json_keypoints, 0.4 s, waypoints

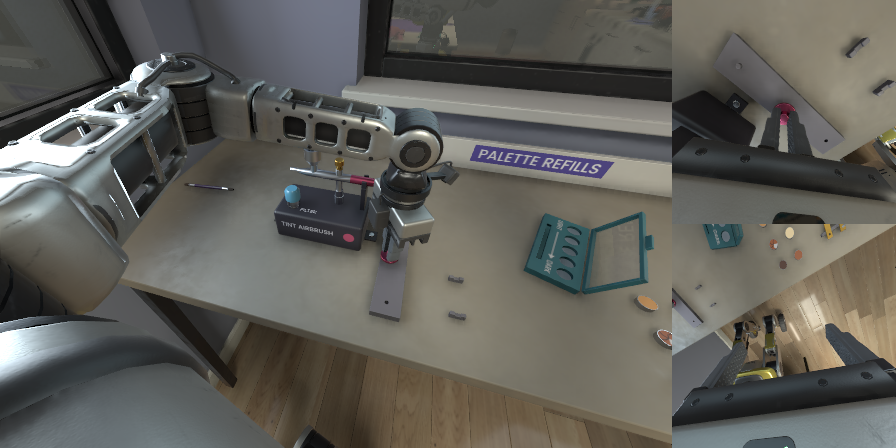R 334 -281 315, 0 0 -100, 0 -100 0, 110. L 424 119 37, 1 0 -100, -70 -71 0, 12. Base. Head 31 45. Camera 110 42 405, 61 37 -70, 52 -86 0
{"right": {"points": [334.0, -281.5, 435.0, 334.3, -216.4, 315.1, 334.0, -346.4, 315.0]}, "left": {"points": [423.5, 119.2, 157.3, 413.2, 107.8, 37.2, 435.3, 130.3, 37.4]}, "base": [0.0, 0.0, 0.000], "head": [0.544, 0.777]}

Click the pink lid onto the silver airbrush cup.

{"left": {"points": [426.1, 135.9, 296.7, 418.2, 124.6, 176.7, 434.3, 147.7, 176.7]}}
